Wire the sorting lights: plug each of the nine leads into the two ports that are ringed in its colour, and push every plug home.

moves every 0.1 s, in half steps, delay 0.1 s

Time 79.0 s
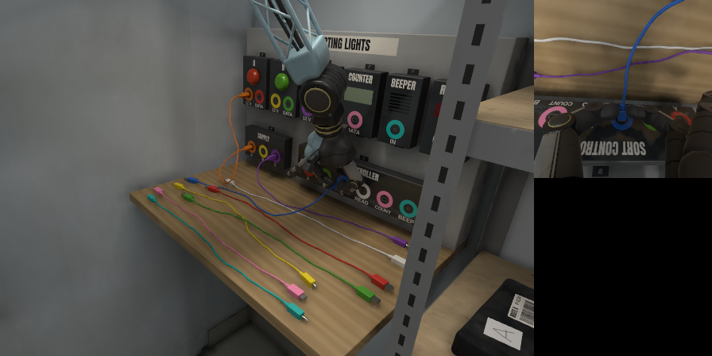C524 R548595448525592530429496570009t500482657i530625657m500515659r470626655e462440407

R513498513
R515500513
R498500498
hold
hold
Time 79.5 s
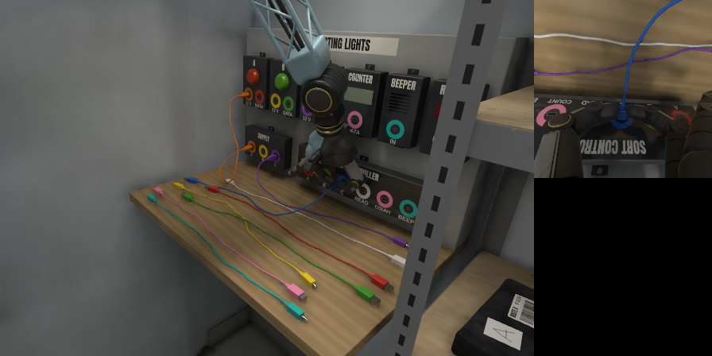C524 R549595448525592530429496570009t500482657i530625657m500515659r470626655e462441408

hold
hold
hold
R498498500t500510495i500501499m500483491
Rt500499500i500501500m500499500
Rm500500501
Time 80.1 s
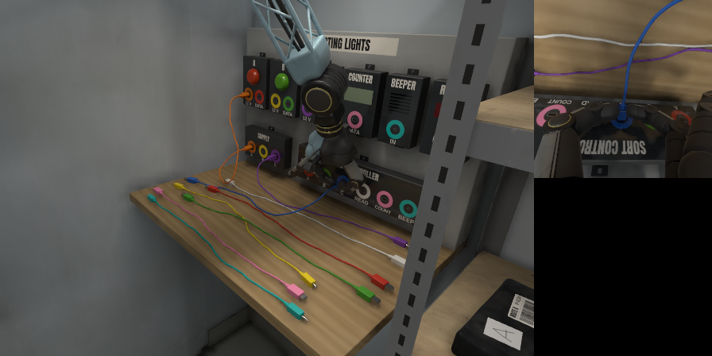C524 R548595448525592530429496570009t500482657i530625657m500515660r470626655e462441408

R496498498m500500499
R483494486t500500499m500500499
R465488472500498500500t500499499m500500499
R442478456500490500500t500495500m500505500
R423472448500484502500m500506500r500499501
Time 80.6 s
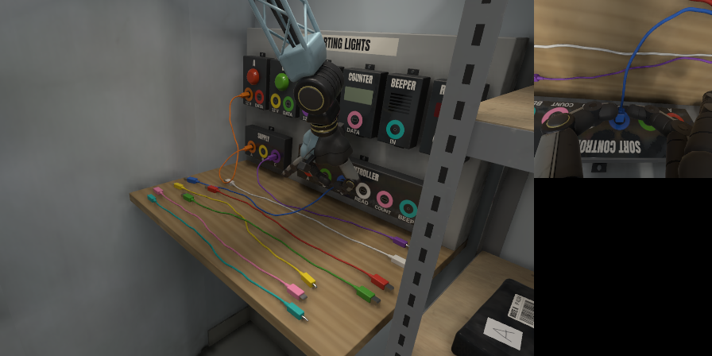C524 R543593445525592530428497570013t500480657i530625656m500516660r470626655e462437405

R408470459500476504500t500497501
R400472476500470504500i500499500e501440448
R399480502499464506500r500500501
R404486521497462506500
R404490537497462506500i500501500r500499501
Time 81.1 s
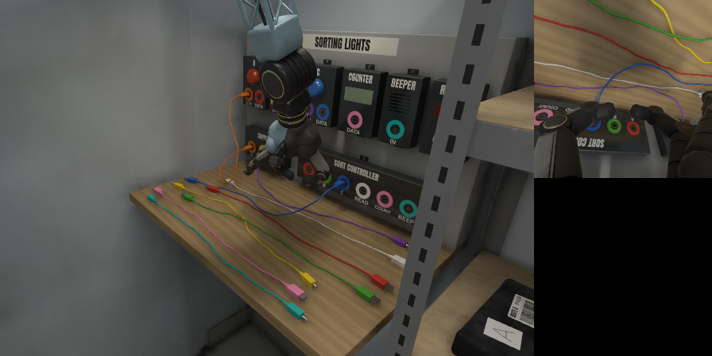C524 R520587439515593535414495550022t500476658i530624657m500522660r470626655e463420391

R403492547497462506500
R403496547498462504500
R401498545498464502500
R399500542498466502500
R398498536498466502500e472488519
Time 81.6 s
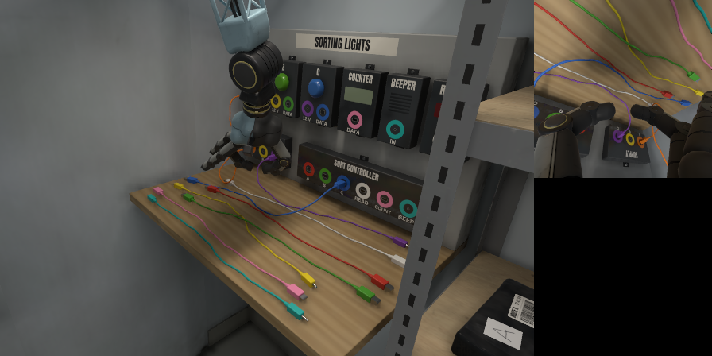C524 R495585451502594535402494520022t500476658i530625657m500522660r470625657e454416398

R395500530500468502500e477488514
R395500528500468502500e477488512
R393502524500470502500e472492515
R393502526500470500500e472492517
R393502524500468500500e470496521
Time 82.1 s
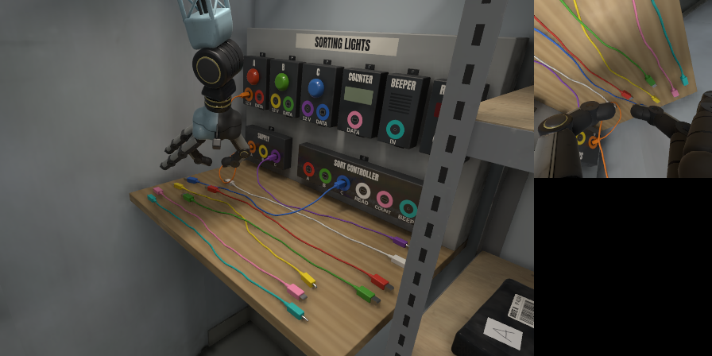C524 R468586458491594533401493492022t500476658i530625657m500522660r470625657e448413402

R395502524500466502500e467498525
R395506524500466502500e465502529
R397508528500464502500e460506534
R407510529500462502500e456510540
R420512532500462502500e454514544
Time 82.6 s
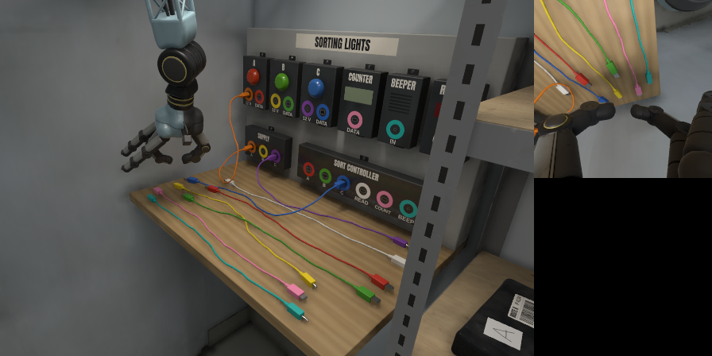C524 R442587465481594529408493463022t500476658i530625657m500522660r470625657e439413408

R442516537500462500500e455522546
R464520541500462502500e462530544
R494524546500462502500
R517526550500464504500
R541532554500464504500
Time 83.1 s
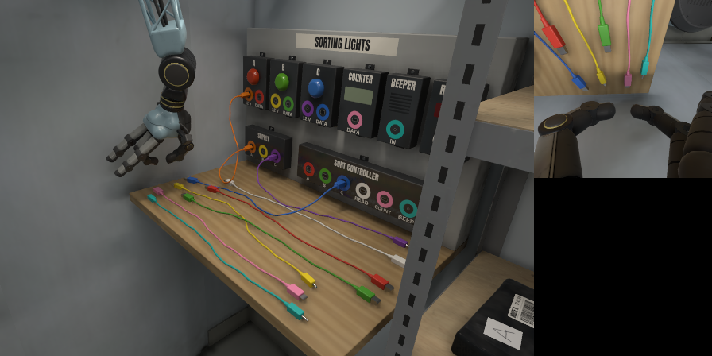C524 R432592475472594521425492434022t500476658i530625657m500522660r470625657e429420420

R557538554499464506500
R571546553499464506500
R576552550499466506500
R557548536500478502500
R532540517
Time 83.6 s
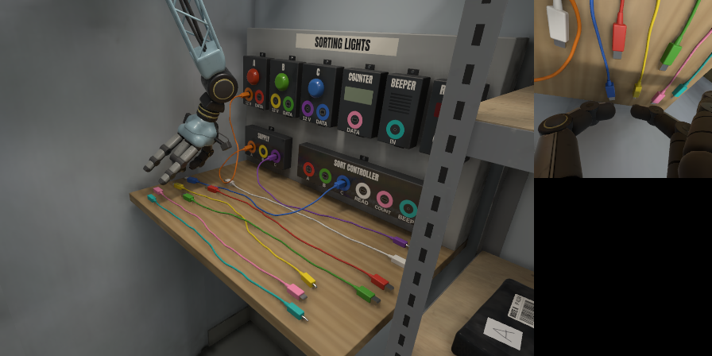C524 R447603488462592508450487414022t500476658i530625657m500522660r470625657e431441430

R511520507
R504508500
R500500500502502500500
hold
R500498500
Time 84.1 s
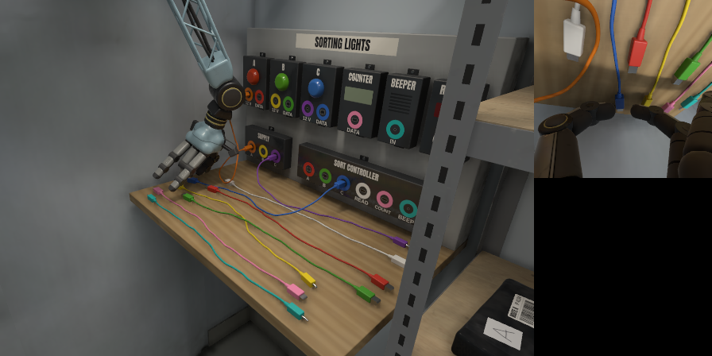C524 R449607490462592509451488414022t500476658i530625657m500522660r470625657e434449432

hold
hold
R506508501500494500500e508510499
R512516501500490500500
R510522501500492500500
R504520500500496500500
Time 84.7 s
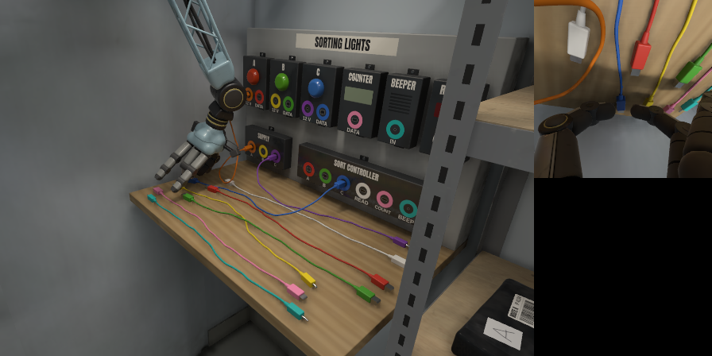C524 R451608490462592508454488412022t500476658i530625657m500522660r470625657e435451432

R498516500
R500516498
hold
R500504500
hold
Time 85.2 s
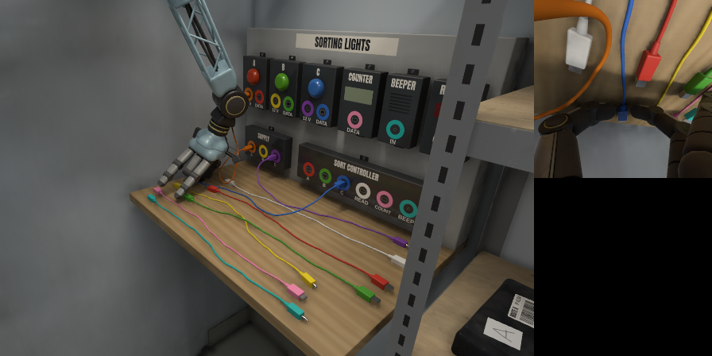C524 R451612490461592507456488411022t500477657i530625657m500522660r470625657e436455432

Rt500499501
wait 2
Rt500503501m500497500
Rt500504500m500495500
hold
Rt500503500m500495500
R500502498t500503500m500495500
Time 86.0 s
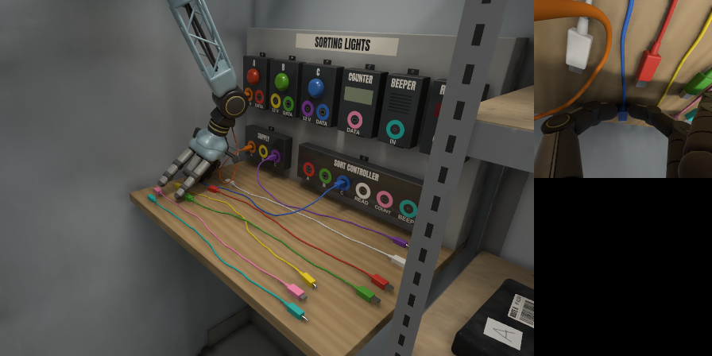C524 R451612490462592507455488411015t500480657i530625657m500518660r470625657e436455432

Rt500503501m500495500
Rt500501499m500495497r500499501
Rt500508495i500497503m500484490r500495505
Rt500516490i500493506m500474481r500493506
Rt500518488i500491508m500472480r500493506
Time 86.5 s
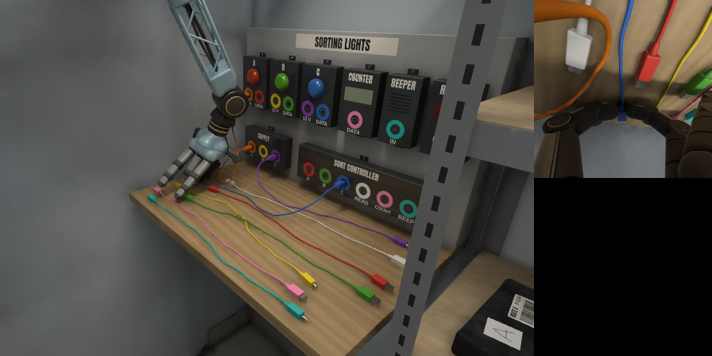C524 R451612490462592507455488411009t500481657i530624658m500514659r470624658e436455432

Rt500520488i500492506m500470480r500492506
Ri500492506r500492506
Ri500491506r500492506
Rt500520487i500492506m500470478r500492505
R500504504r500492505
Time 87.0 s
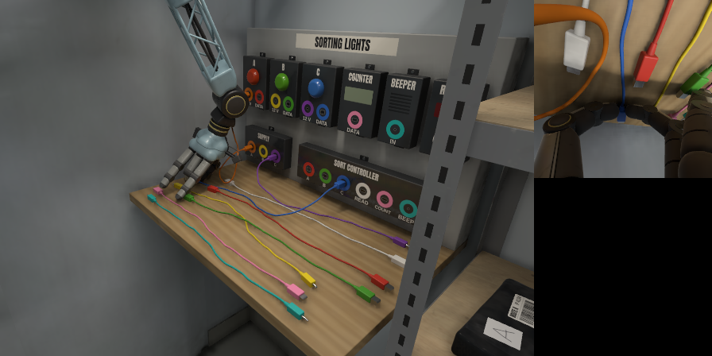C524 R451612489461592506455487411008t500482658i530615665m500514660r470612667e435455433

Ri500498502r500498501
Ri500510492r500517487
Ri500514488r500517487
Ri500514487r500516487
Ri500505496r500508493
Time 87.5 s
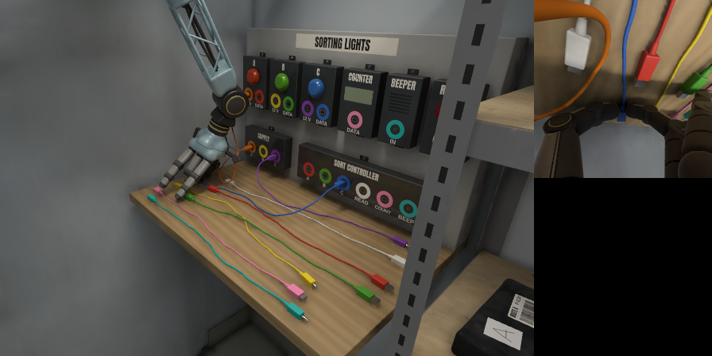C524 R451612490461592506455487411008t500482658i530621660m500514660r470618662e435455433

Ri500498502
Ri500496504
hold
hold
hold
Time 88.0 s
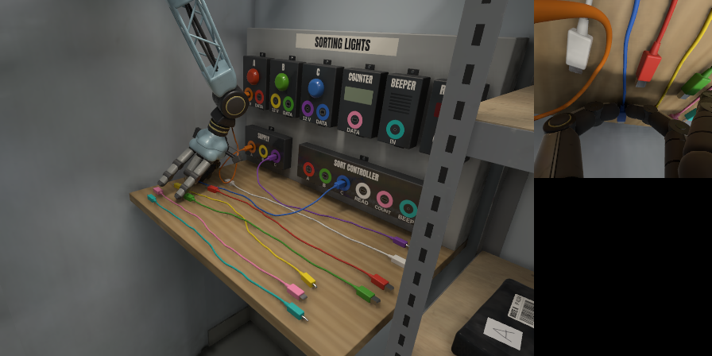C524 R451612490461592507455488411008t500482658i530622659m500514660r470626656e436455432

R494478495500504500500
R489452491500512498500
R474422481500524498500e461410490
R461410468500532496500e447388483
R456408460499538494500e449378471
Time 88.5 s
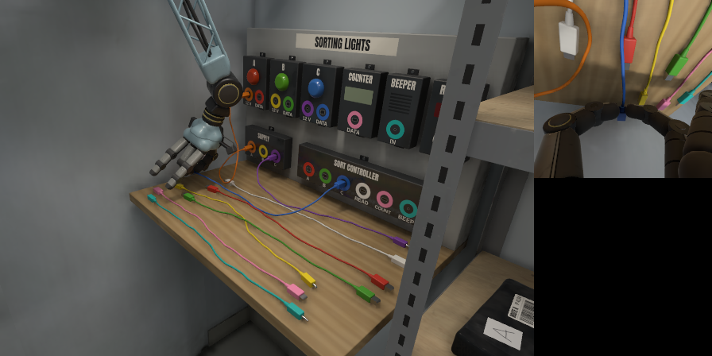C524 R448602487463592512445489417008t500482658i530622660m500514660r470626656e432445431

R460412454499538494500e458384460
R470420453498538496500
R480430454498538498500
R496438457498540500500
R514444459498540500500
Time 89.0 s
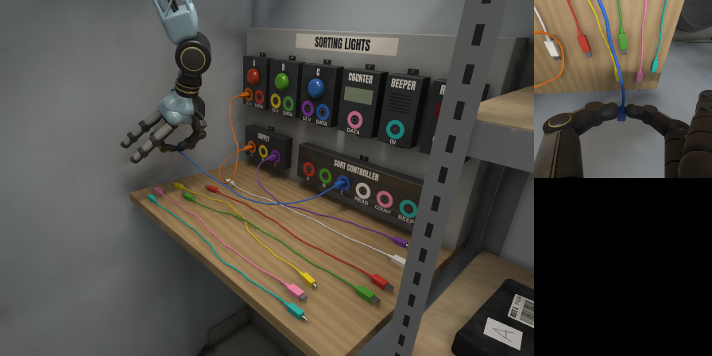C524 R440581476474594523420492441008t500482658i530622659m500514660r470626656e422416421

R534452463500538500500
R547458466500538500500
R565466470502540500500
R577468473502540500500
R589472474500538500500
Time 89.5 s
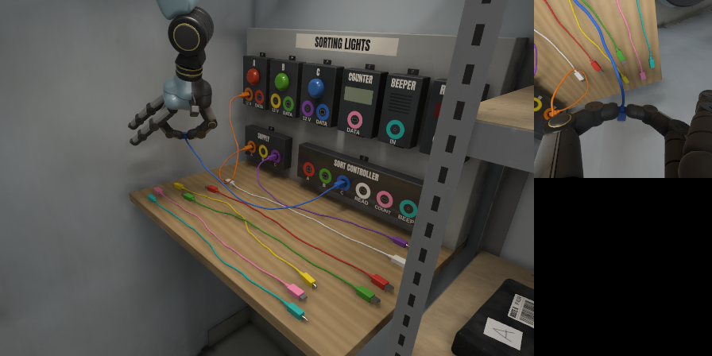C524 R451570468484594531404492473008t500482658i530622660m500514660r470626656e422404410

R597474477500538500500
R600478482502540498500
R604480482502540498500
R608478482502540498500
R608478484502538498500e523502488
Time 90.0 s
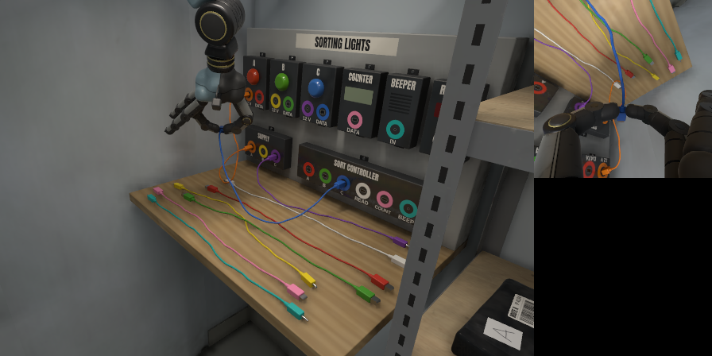C524 R477564462496593536401492507008t500482658i530622660m500514660r470626656e427401405

R606478484502540498500
R606478484502540498500
R600476486500540496500
R595474489500540496500
R591474493500540496500
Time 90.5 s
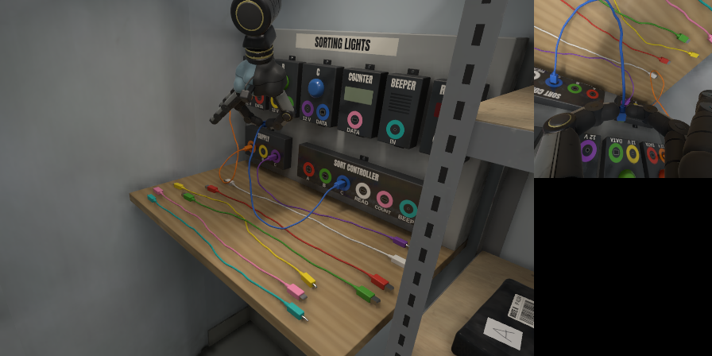C524 R504558458510593536409493541008t500482658i530622660m500514660r470626656e431403405

R589476497500540496500
R584478504500540496500
R577480514498538496500
R561488518498528498500
R542496520500514498500
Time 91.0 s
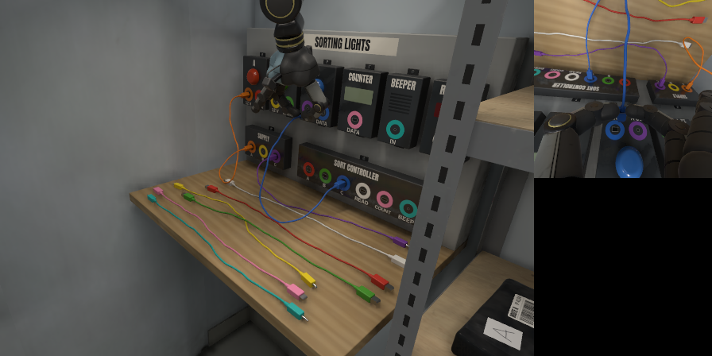C524 R525552459523592531428495569008t500482658i530622660m500514660r470626656e429409411

R523500512500506498500
hold
hold
hold
hold
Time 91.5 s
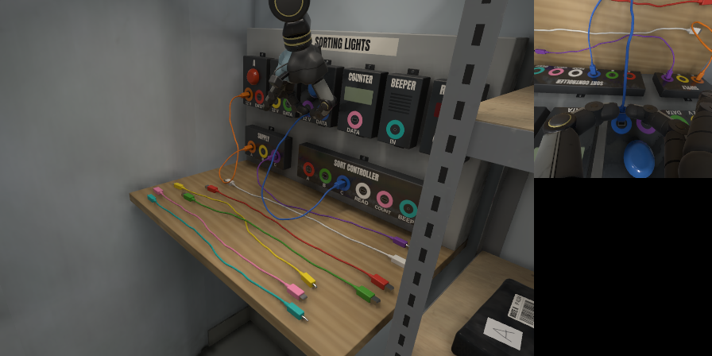C524 R529552461525592530431495572008t500482658i530622660m500514660r470626656e428413415

hold
hold
R500500500502500498500
R500502502507500493500
R502502504511500489500
hold
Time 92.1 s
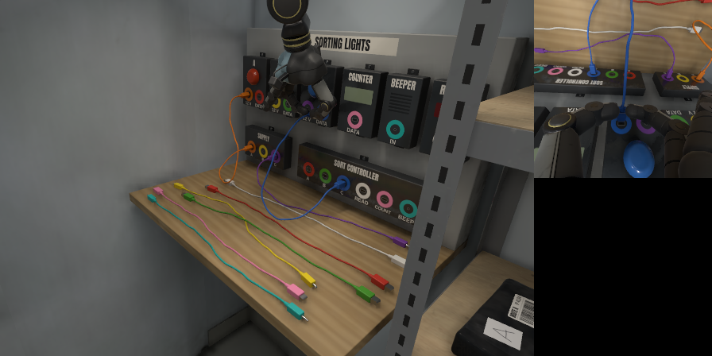C524 R529552461527591531431495572008t500482658i530622660m500514660r470626656e429412414

R504500502
R504500504
R506500505
R508500505
R510500505500498500500
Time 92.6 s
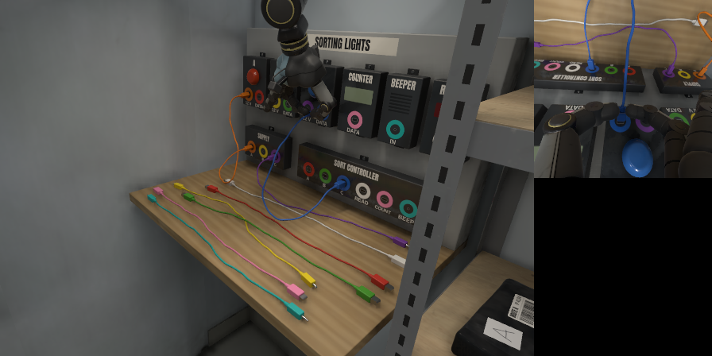C524 R530552462529589534431495572008t500482658i530622660m500514660r470626656e431410412

R509500507500496500500
R509498507
R511498509500496498500
R513500511
R511500511
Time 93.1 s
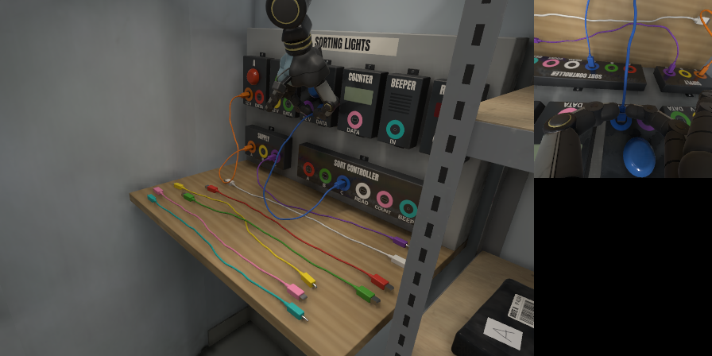C524 R532553463529589535429496570008t500482658i530622660m500514660r470626656e432412412

R500500500500500500500
R500500500
hold
hold
hold
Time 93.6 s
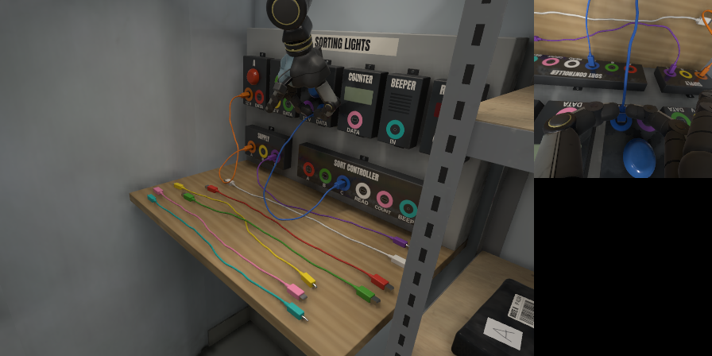C524 R532553463529589535428496570008t500482658i530622660m500514660r470626656e432412412

hold
Rt500517489m500473481
R500500500t500507496m500488493
Rt500499500m500499500
Rm500501500
Rt500499500
R500500500t500498500m500502500
R494500497t500497500m500503500
